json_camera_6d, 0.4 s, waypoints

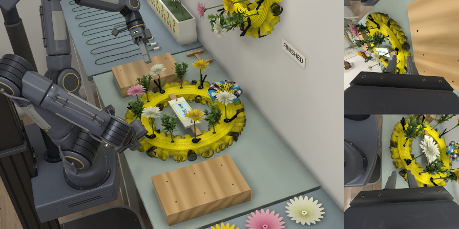R -113 81 1598, 20 15 97, 79 -60 -7, 29. L -96 -215 1943, 32 95 -5, 12 2 99, 28. Base. Camera 1136, -10 -79 -61
{"right": {"position": [-0.113, 0.081, 1.598], "rotation": [-0.573, -0.783, 0.243, 0.794, -0.603, -0.074], "gripper": 0.029}, "left": {"position": [-0.096, -0.215, 1.943], "rotation": [-0.940, 0.323, 0.111, 0.122, 0.016, 0.992], "gripper": 0.028}, "base": [0.000, 0.000, 0.000]}

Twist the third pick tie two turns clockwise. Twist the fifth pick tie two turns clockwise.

{"done": true}
